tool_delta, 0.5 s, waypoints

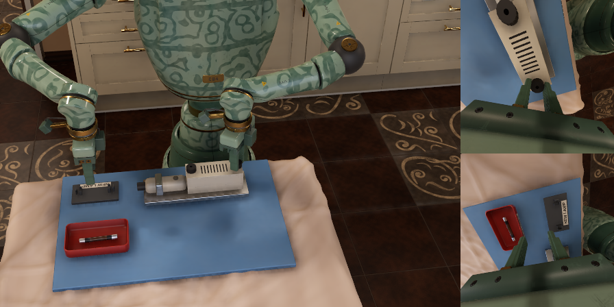R -332 1030 1142, -1 100 0, -14 0 99, 42. L 21 1080 1239, 0 100 1, 42 -1 91, 25. Base. Camera 1949, 0 65 76, 100 0 0

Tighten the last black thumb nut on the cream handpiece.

R500500500500500500501 L501500500499500635494 B500500500
